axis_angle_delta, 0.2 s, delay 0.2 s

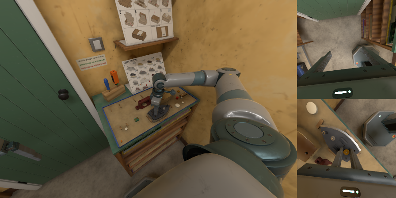R 456 -343 60, 0 0 -100, -59 81 0, 28. L 496 344 142, 0 0 -100, 0 -100 0, 128. Base. Head -34 44. Camera 122 -46 621, 59 -40 -70, -56 -83 0

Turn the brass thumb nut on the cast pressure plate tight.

right position: 0.3 -0.2 0.0; rotation: 0.00 0.00 1.00 57.2; gripper: 3.8
left position: 0.0 0.0 0.0; rotation: -0.18 -0.98 0.05 0.1
base: 0.0 0.0 0.0
